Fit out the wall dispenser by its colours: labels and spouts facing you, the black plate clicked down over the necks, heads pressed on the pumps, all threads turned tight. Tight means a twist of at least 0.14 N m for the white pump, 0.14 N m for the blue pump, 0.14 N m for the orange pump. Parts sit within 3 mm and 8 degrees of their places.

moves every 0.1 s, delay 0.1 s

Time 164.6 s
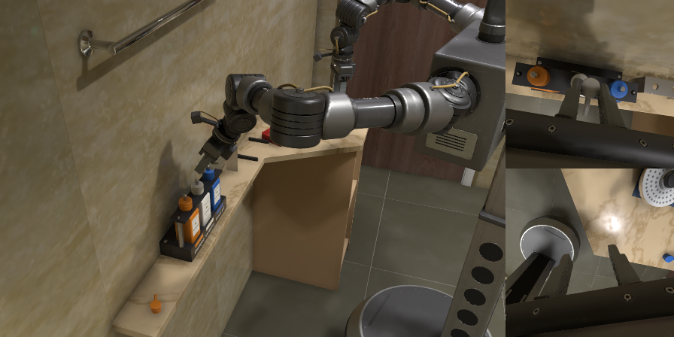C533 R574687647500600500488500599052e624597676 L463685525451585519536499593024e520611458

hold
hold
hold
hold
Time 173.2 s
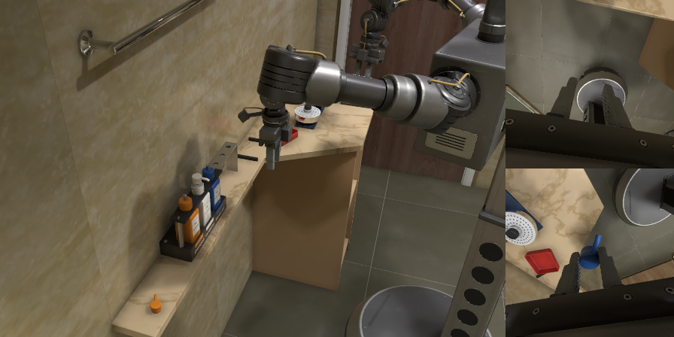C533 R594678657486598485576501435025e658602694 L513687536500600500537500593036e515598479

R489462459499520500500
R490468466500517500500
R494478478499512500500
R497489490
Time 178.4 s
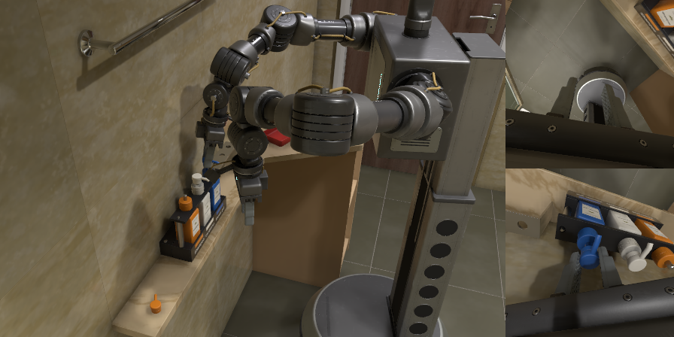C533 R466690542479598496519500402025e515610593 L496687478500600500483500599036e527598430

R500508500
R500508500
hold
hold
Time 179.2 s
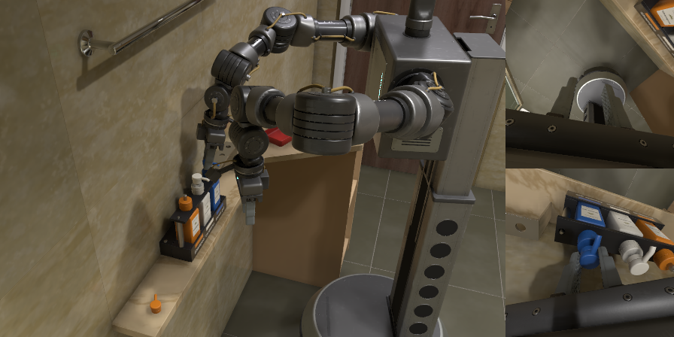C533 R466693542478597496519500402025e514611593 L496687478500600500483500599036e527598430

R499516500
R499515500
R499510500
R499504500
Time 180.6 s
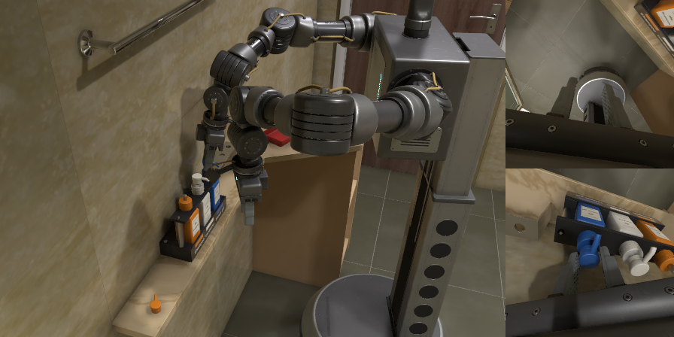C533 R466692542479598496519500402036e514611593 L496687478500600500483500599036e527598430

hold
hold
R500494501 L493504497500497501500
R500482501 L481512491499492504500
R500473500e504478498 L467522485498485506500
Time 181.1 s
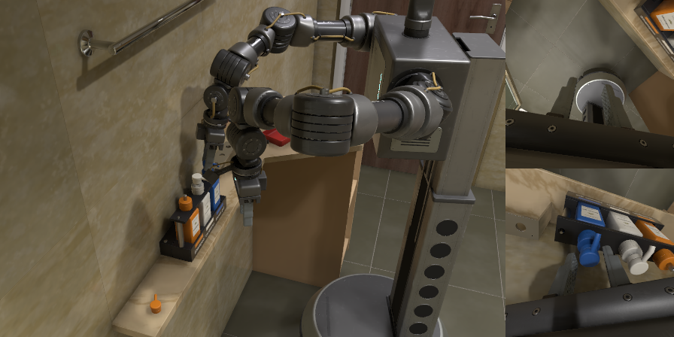C533 R466691542479598496519500402037e515611593 L494688477499600500480500598036e527598430

R500470499e505478497 L455529479497480508500
R500476500 L447533476496477510500
R500487500 L445534474495476510500
L444534474495476510500
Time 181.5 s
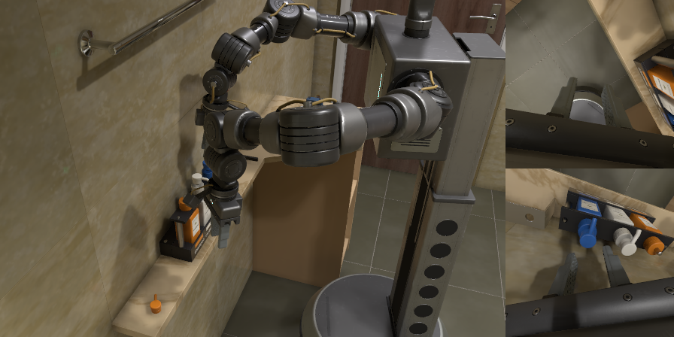C533 R466680542479598496519500402037e516603593 L476700468489599494454501589036e523605433

L445533474494476510500e478529522
L447533474493476509500e475532529
L448534474492476508500
L451531476492478508500
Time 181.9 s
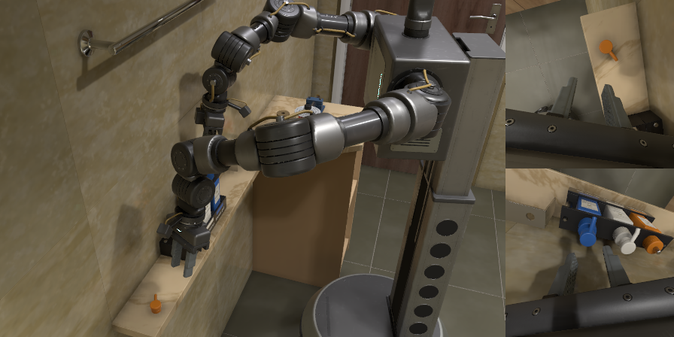C533 R466680542479598496519500402037e516603593 L454714457482596480427501569036e514616442

R500501501 L459526480493482506500
L472517486495487504500
L487507494497494503500
hold
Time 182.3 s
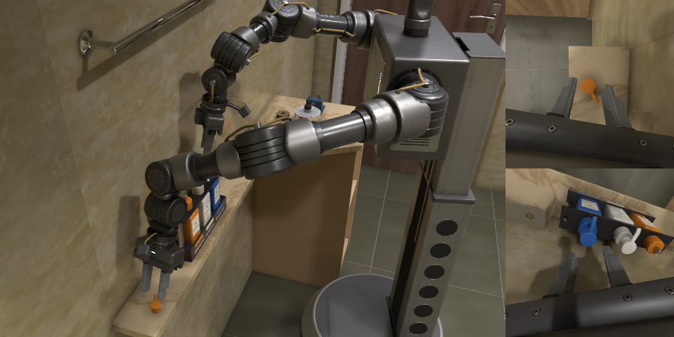C533 R465680542479598496519500402037e516603593 L440723450482593468413501550036e505629458

L500499500
hold
hold
hold
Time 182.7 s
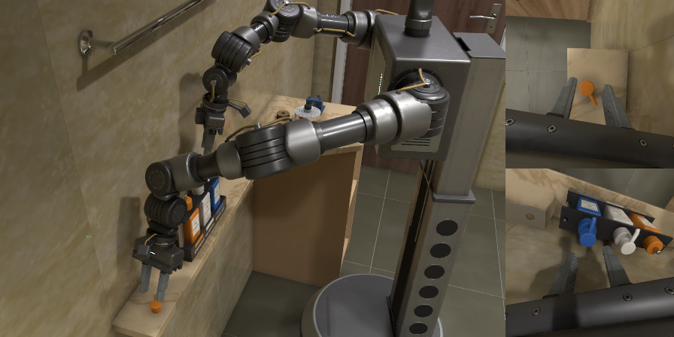C533 R466680542479598496519500402037e516603593 L439723450481593468413500550036e504630459

hold
L501499501
hold
L500499501
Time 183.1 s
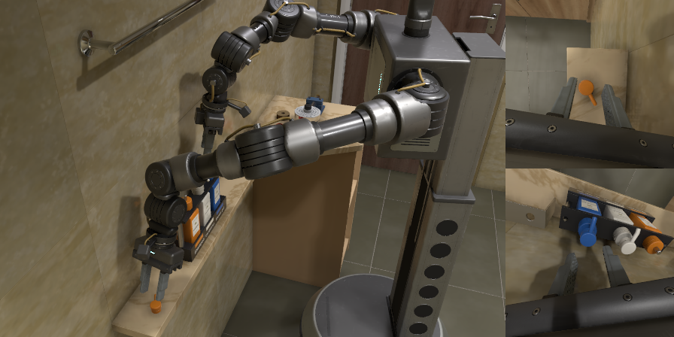C533 R466680542479598496519500402037e516603593 L439723450481593468413500550036e504630459

hold
hold
hold
L501509500500499500500
L501518500
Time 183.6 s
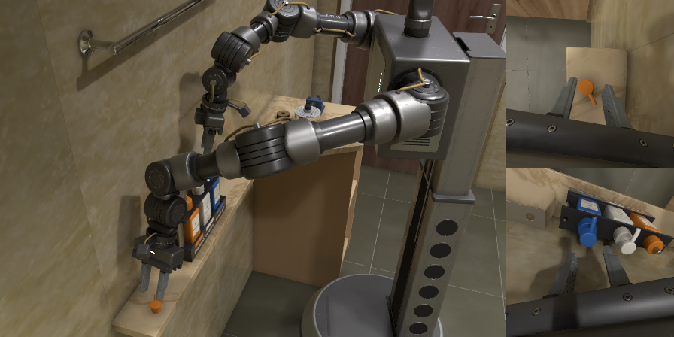C533 R466680542479598496519500402037e516603593 L439723450481593468413500550036e504629459

L502524500
L501524500500499500500e500522506
L501521500
L501515500
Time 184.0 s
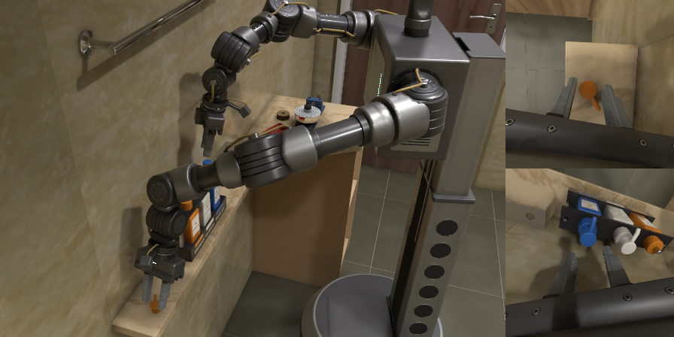C533 R466680542479598496519500402037e516603593 L440733450482593467413500549036e504636461

L500507501
hold
L500500500
hold
hold
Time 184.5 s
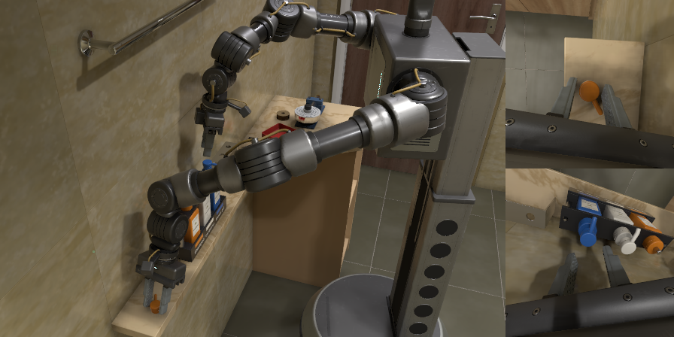C533 R466680542479598496519500402037e516603593 L440736450482593467413500549036e504640463

hold
L500500500500500500475
hold
hold
hold
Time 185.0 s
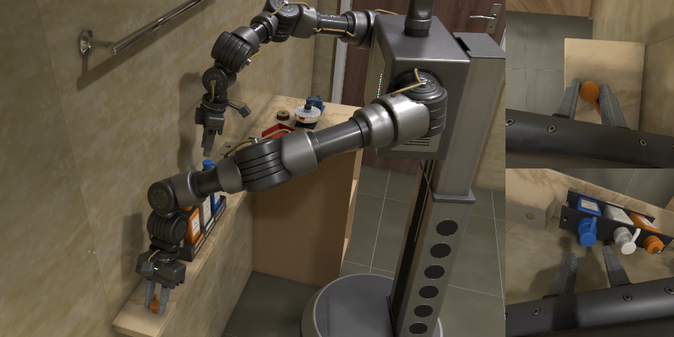C533 R466680542479598496519500402037e516603593 L440736450482593467413500549026e504640463

L500497501500501500500
L500485501500505500500
L499469501500510500500
L498452501500521500500
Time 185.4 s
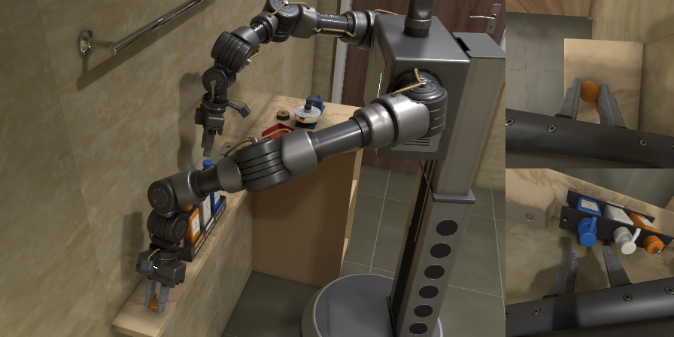C533 R465680542479598496519500402037e516603593 L440734450481593468414500551025e504638461

L498442502500532500500
L500436503500537500500
L501436505500538500500
L504437510500538499500e525457470
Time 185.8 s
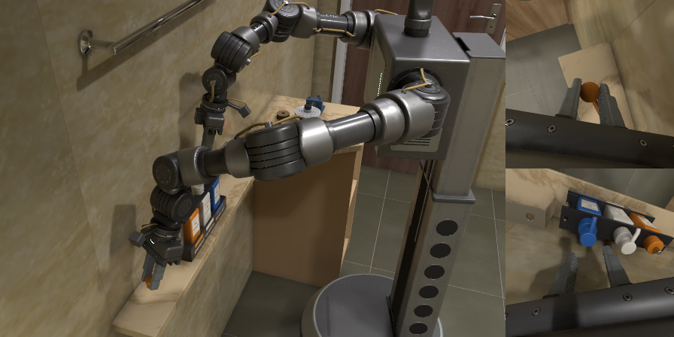C533 R466680542479598496519500402037e516603593 L439712451470593477440500580024e511620446

L508439518500539499500e525460475
L517450530500539499500e523467480
L525462541500539500500e521475483
L528479551500538500500
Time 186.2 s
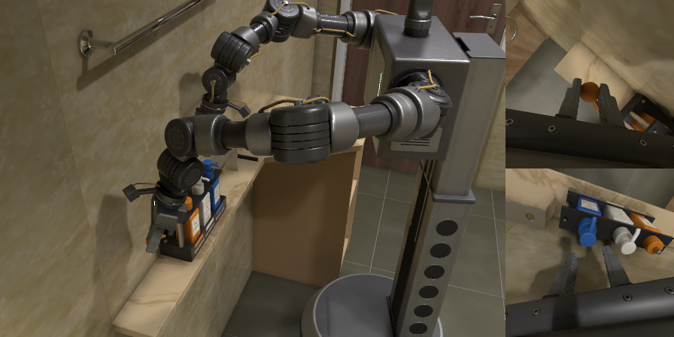C533 R466680542479598496519500402037e516603593 L442688458463593496490501599024e521605435

L527491559501539499500
L520499564500538499500
L512500568500539499500
L505502568500538499500e478496529
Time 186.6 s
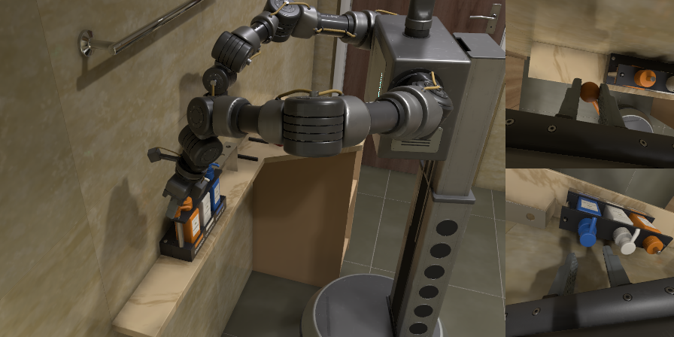C533 R466680542479598496519500402037e516603593 L453682480465593515543501590024e523600434

L500504564501537499500e476496534
L499512548501529500500
L499519529501519500500
L501516512500509500500
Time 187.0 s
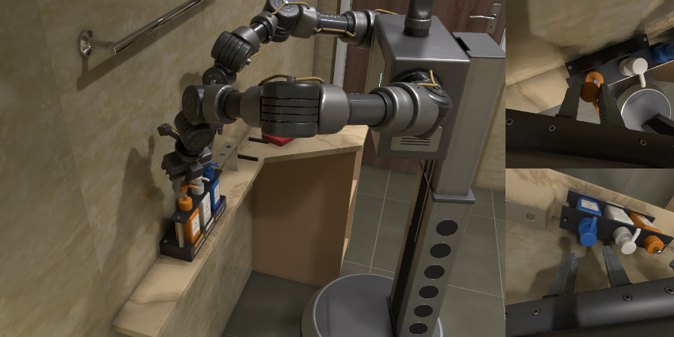C533 R466680542479598496519500402037e516603593 L453684505478593530581500559024e514599446

L500507502
hold
hold
hold
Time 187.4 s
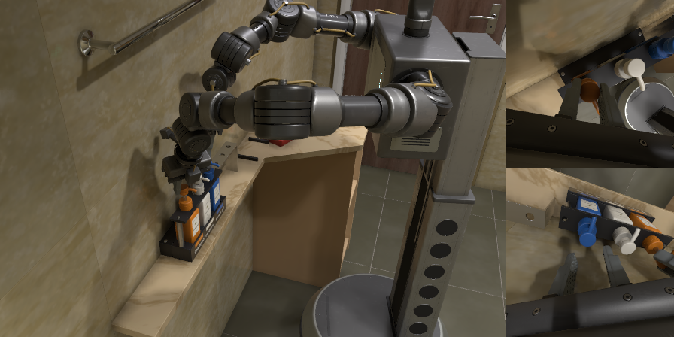C533 R466680542479598496519500402037e516603593 L454688508480593532585500553024e512602448

L501501500
L502503499
L502505499
L501505500
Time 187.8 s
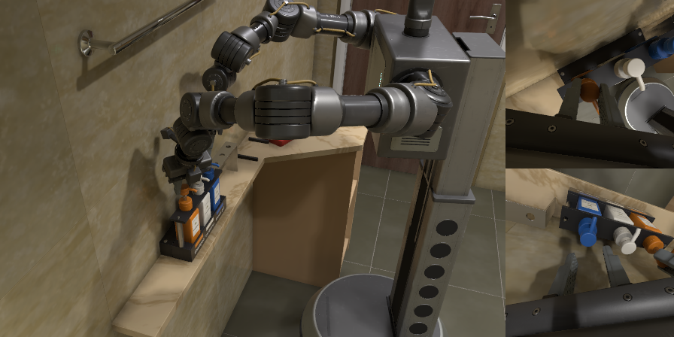C533 R466680542479598496519500402037e516603593 L454689508480593531585500553024e512602448

L501506501
L501506501
L501505500
hold
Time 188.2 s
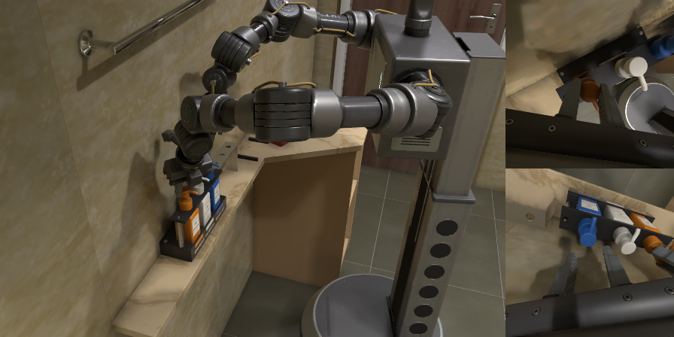C533 R466680542479598496519500402037e516603593 L454690508480593531585501553024e512603448

hold
L500509500
L500513500
L501517500
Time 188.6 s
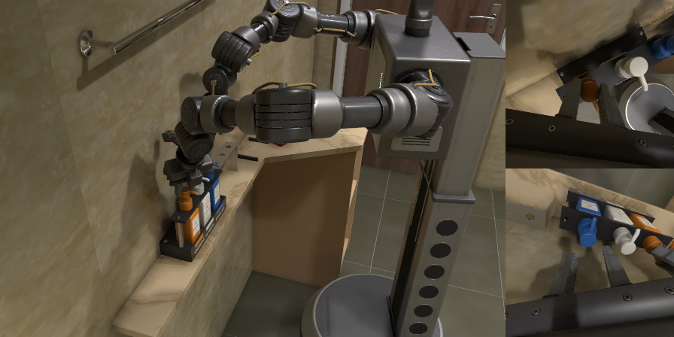C533 R466680542479598496519500402037e516603593 L454691508479593532585501553024e512603448

L500520500
L500519500
L500518499
L500509499
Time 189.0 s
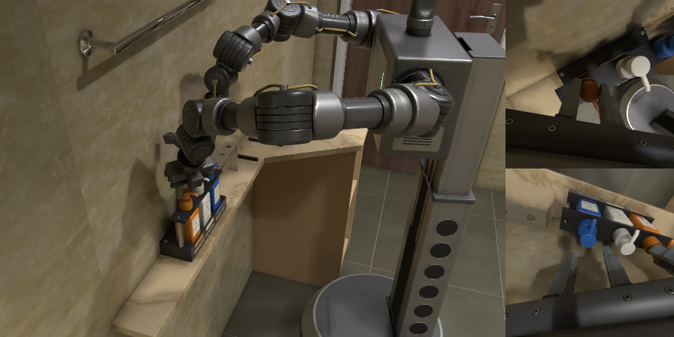C533 R466680542479598496519500402037e516603593 L454692508478592532585502553025e512605448

L501503500
L501500500
L501498500
hold
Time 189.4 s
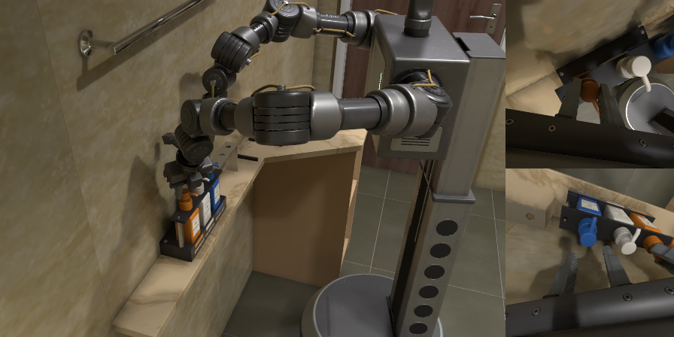C533 R465680542479598496519500402037e516603593 L454692508480593532585500553025e512604448

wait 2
L500499500
hold
L501498499
hold
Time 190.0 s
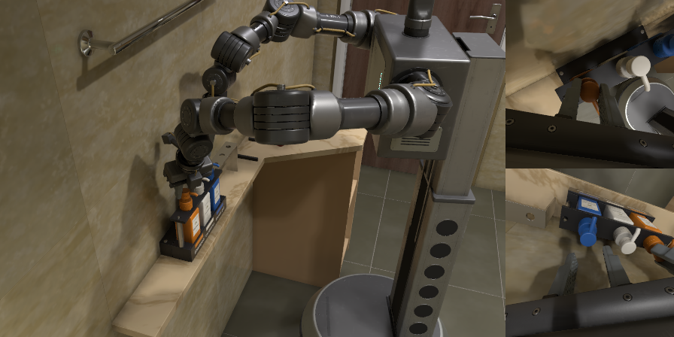C533 R466680542479598496519500402037e516603593 L454692508480593532585500553025e512604448

hold
hold
L501499500
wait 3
L501499500500500500512
hold
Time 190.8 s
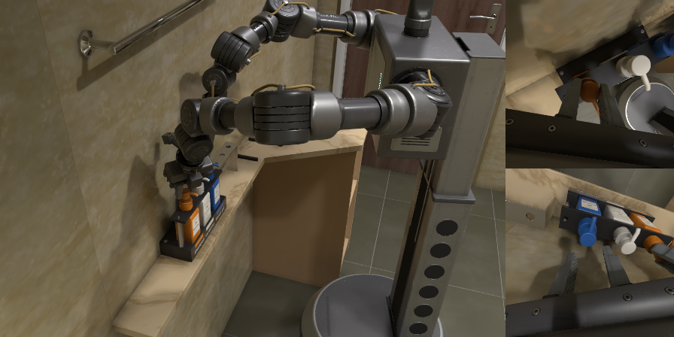C533 R466680542479598496519500402037e516603593 L454692508480593532585500553025e512604447

hold
hold
L500495500
L502480499
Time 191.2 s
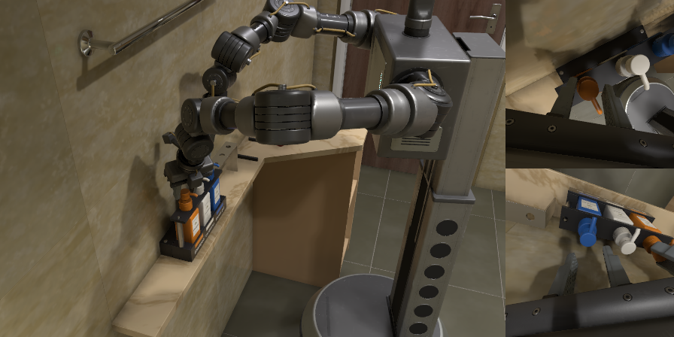C533 R466680542479598496519500402037e516603593 L454692508480593532585500553037e512604447

L511467496
L531465490
L551472484
L561483479e537491458
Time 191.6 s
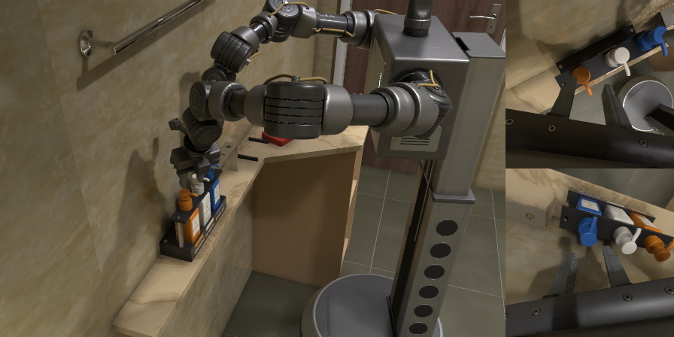C533 R465680542479598496519500402037e516603593 L462680505480593531585501553037e517598443

L560492478e537496461
L551498482e531501469
L537500488e523503477
L519500495e512501488
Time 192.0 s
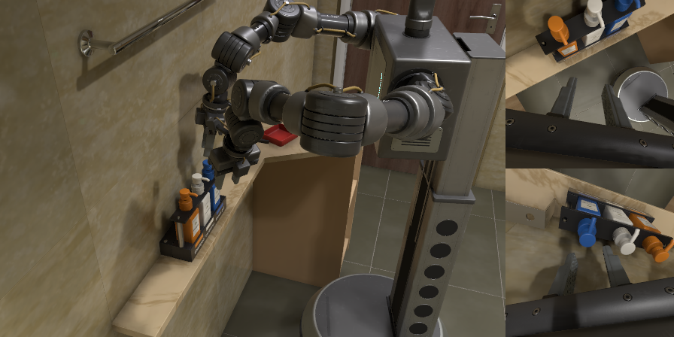C533 R466680542479598496519500402037e516603593 L484676497479593532585501553037e531596427

L506501499
hold
hold
hold
